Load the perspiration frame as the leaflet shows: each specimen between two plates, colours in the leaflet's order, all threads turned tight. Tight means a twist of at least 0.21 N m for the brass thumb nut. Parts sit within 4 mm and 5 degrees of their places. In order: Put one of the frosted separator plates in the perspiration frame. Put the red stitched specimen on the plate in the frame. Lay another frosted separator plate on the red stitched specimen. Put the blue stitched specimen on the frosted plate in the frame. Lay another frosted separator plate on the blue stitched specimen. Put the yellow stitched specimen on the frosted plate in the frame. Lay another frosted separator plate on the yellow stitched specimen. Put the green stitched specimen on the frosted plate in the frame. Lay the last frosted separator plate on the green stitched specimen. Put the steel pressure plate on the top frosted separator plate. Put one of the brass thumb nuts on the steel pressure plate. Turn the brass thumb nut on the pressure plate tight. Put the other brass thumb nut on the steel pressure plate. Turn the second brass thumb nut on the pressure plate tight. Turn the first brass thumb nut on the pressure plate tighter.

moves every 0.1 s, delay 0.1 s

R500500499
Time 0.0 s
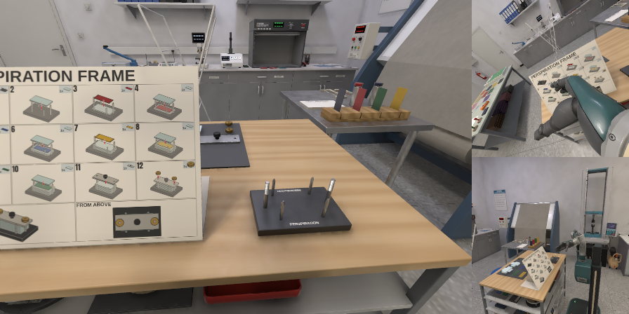C529 R425487262413542526533511594096t515488623i521606624m504606625r487607622l472604602e534479254 E499530

R500499499
R499496499e500496500
R499491499e500491500
R499487499e500486500
R500483499e500482500
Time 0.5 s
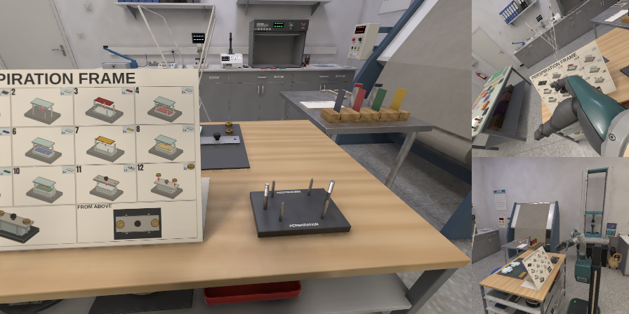C529 R425487262413542526533511594096t515488623i521606624m504606625r487607622l472604602e534479254 E499530

R500479499e500479500
R500476499e500478500
R499474499e499478499
R499475499e499478499
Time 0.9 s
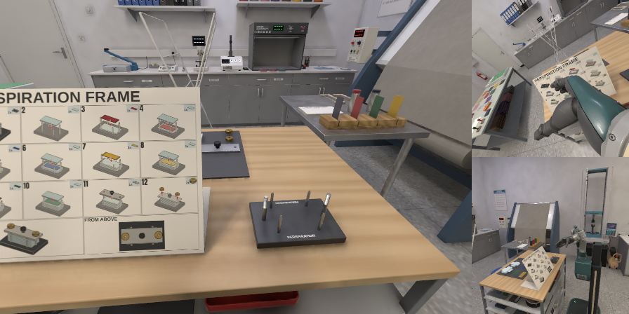C529 R425486262413542526533511594096t515488623i521606624m504606625r487607622l472604602e533478253 E499530

R499478499e500478500
R500478499e500478500
R500479500e500478500
R500478500e500478500
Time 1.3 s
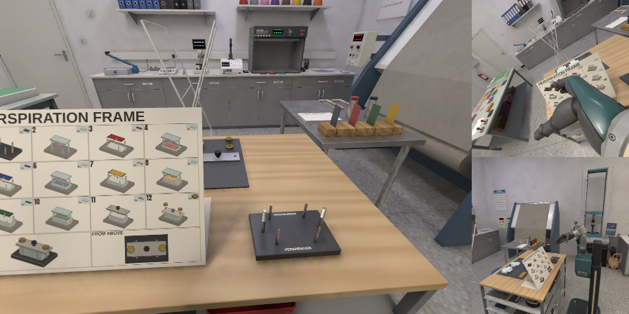C529 R425486262413542526533511594096t515488623i521606624m504606625r487607622l472604602e533479253 E499530

R500478499e500478500
R500478499e500478500
R499478499e500478500
R499478499e500478500
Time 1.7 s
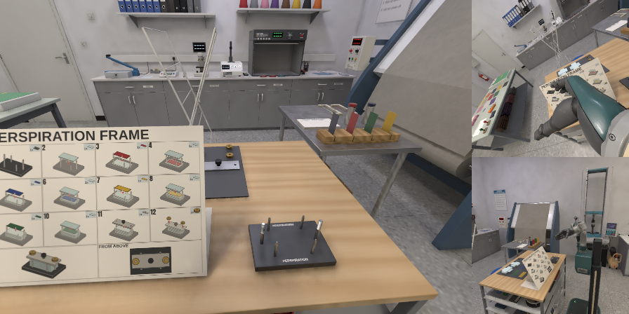C529 R425486262413542526533511594096t515488623i521606624m504606625r487607622l472604602e533478253 E499530

R499479499e500478500
R500478499e500478500
R500478499e500478500
R500478499e500478500
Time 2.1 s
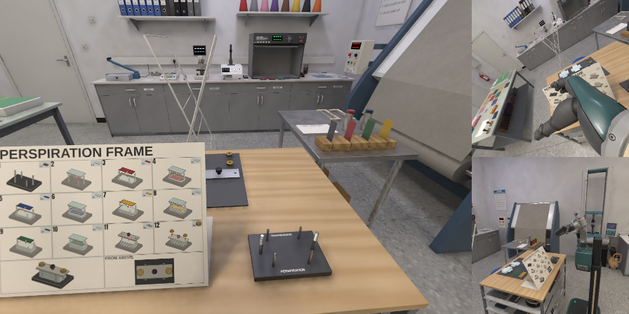C529 R425486262413542526533511594096t515488623i521606624m504606625r487607622l472604602e533479253 E499530

R499478499e500478500
R499479499e500478500
R499479499e500478500
R500478499e500478500
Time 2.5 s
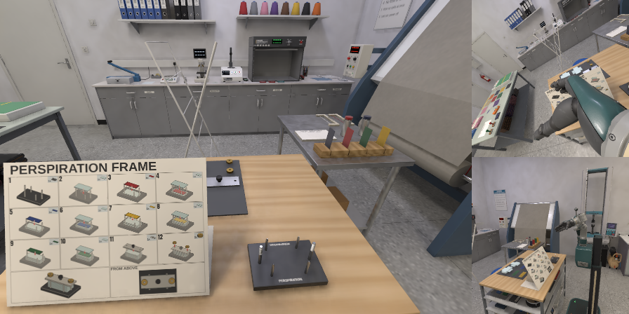C529 R425486262413542526533511594096t515488623i521606624m504606625r487607622l472604602e533478253 E499530

R500478499e500478500
R500478499e500478500
R499479500e500478500
R499478500e500478500
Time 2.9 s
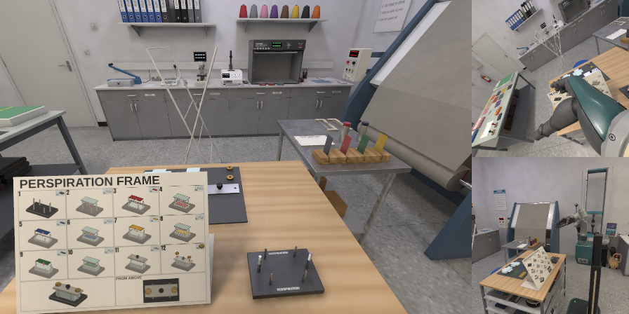C529 R425486262413542526533511594096t515488623i521606624m504606625r487607622l472604602e533478253 E499530

R500478499e500478500
R500478498e500478500
R500481499e500478501
R499485499e500478501
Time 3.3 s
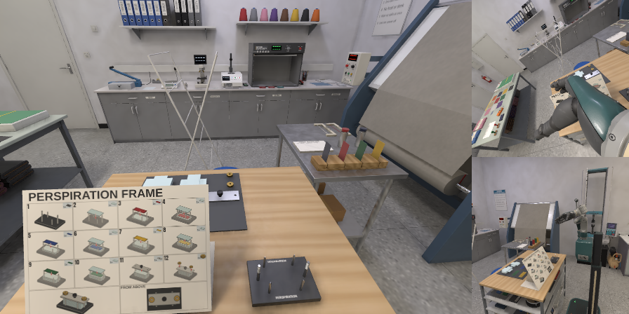C529 R425486262413542526533511594096t515488623i521606624m504606625r487607622l472604602e533478253 E499530

R499489499e500484501
R500493499e500492500
hold
hold
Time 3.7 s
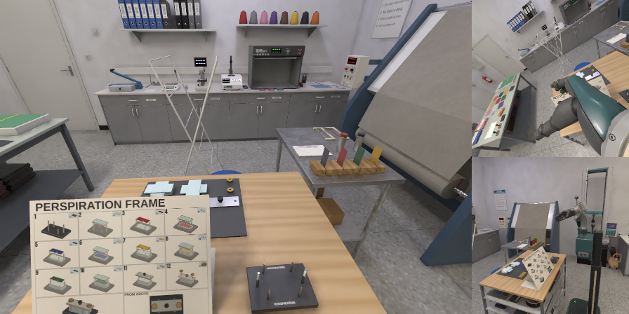C529 R425488262413542526533511594096t515488623i521606624m504606625r487607622l472604602e534479254 E499530

hold
R499499499
hold
E503501
E518506
E543514
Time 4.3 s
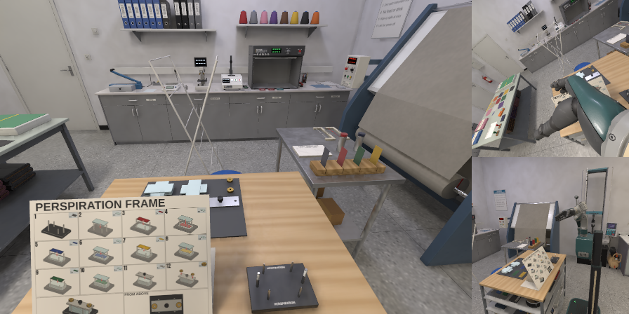C530 R425487263413542526534511593096t515488623i521606624m504606625r487607622l472604602e534479254 E500530

E575524
E606534
E632543
E651550
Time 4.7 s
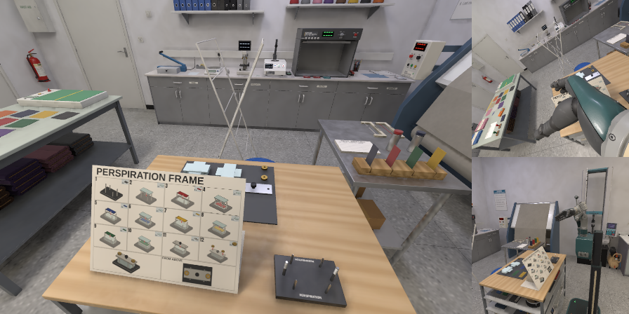C534 R436485281422542547556511582096t515488623i521606624m504606625r487607622l472604602e539477245 E514535

E662553
E663553
E655550
E638545
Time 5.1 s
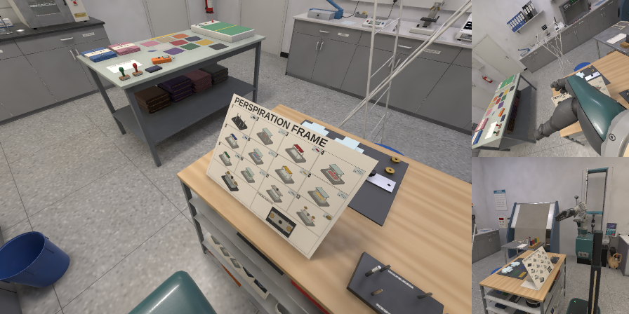C548 R490480312474542587597511523096t515488623i521606624m504606625r487607622l472604602e542472216 E556548

E613537
E581527
E547515
hold
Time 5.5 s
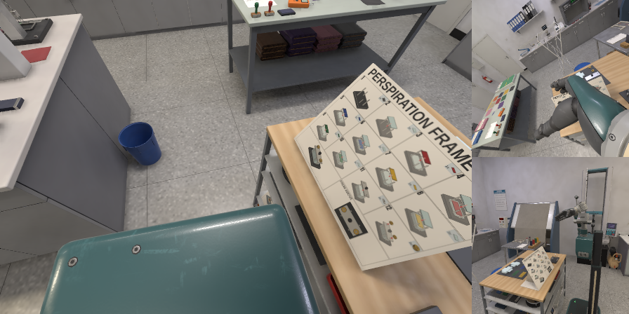C557 R528477310517542589597511477096t515488623i521606624m504606625r487607622l472604602e531469201 E583557

hold
hold
hold
hold
hold
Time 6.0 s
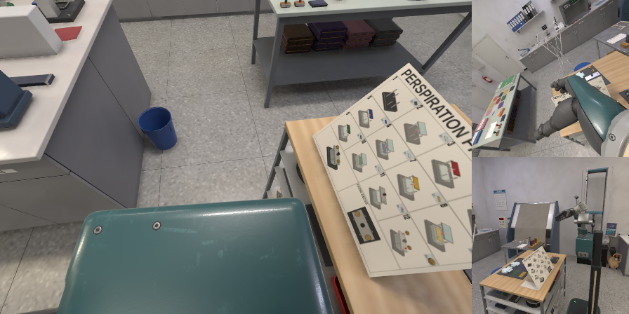C557 R532477309521542588595511472096t515488623i521606624m504606625r487607622l472604602e530468200 E586558

E499500
E490500
E474499
E452498
E428497
E405496
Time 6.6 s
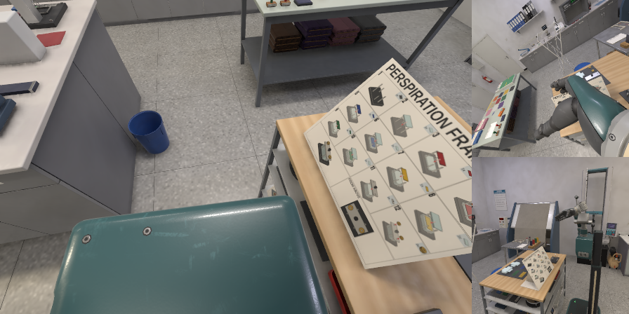C557 R525477311513542590597511480096t515488623i521606624m504606625r487607622l472604602e532469203 E581558

E383495
E364493
E347493
E334492
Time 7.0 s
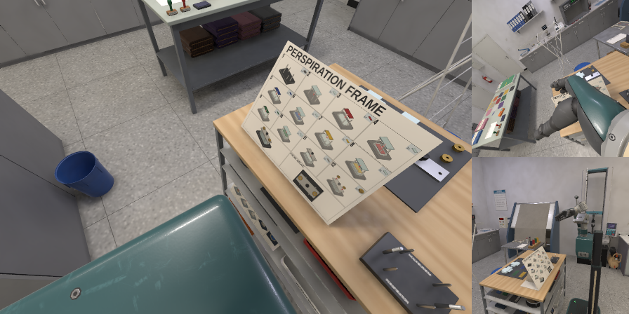C556 R482477313466542584594511532096t515488623i521606624m504606625r487607622l472604602e543469223 E551556

E323492
E315491
E311491
E310491
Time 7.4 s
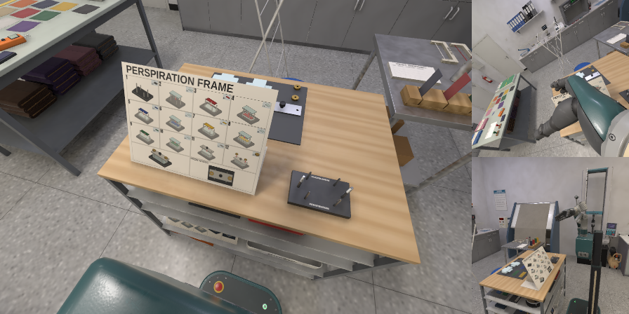C554 R431478279418542539547511588096t515488623i521606624m504606625r487607622l472604602e537470254 E508554

E313491
E319492
E329492
E342493
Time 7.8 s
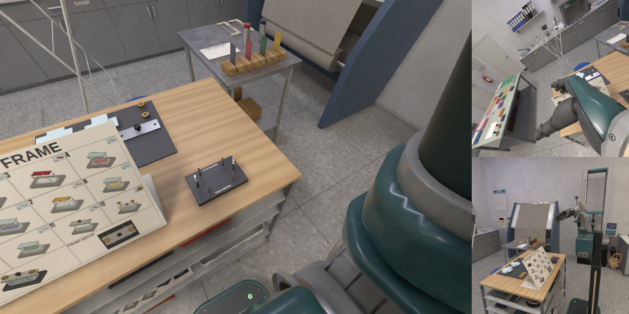C552 R418478215415542469471511595096t515488623i521606624m504606625r487607622l472604602e510470273 E463552

E358493
E376494
E397495
E420497
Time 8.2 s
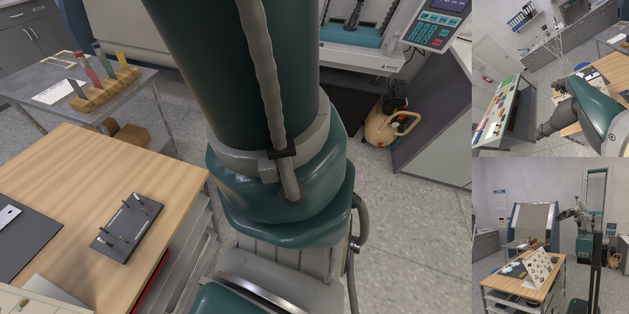C550 R440479171447542426422511562096t515488623i521606624m504606625r487607622l472604602e484471271 E428551

E444498
hold
hold
hold
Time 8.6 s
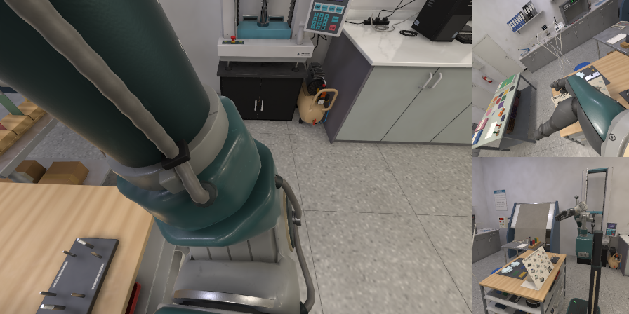C550 R456479158466542416410511542096t515488623i521606624m504606625r487607622l472604602e475471266 E415550

hold
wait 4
Ri499500500m500491500r500498500
Ri497500500m500470494r500475500l501490505
Ri495500500m501447474r501445484l504460505
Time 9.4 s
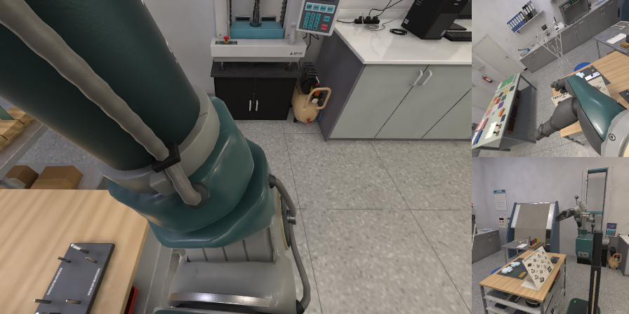C550 R457479158467542415410511541096t515488623i521606624m504601625r487605622l472604602e475471266 E414550

Ri495500500m502449453r502440459l507438484
Rm502469457r503461446l506447457
Rm501490474r502486461l503475454
Rl500497474
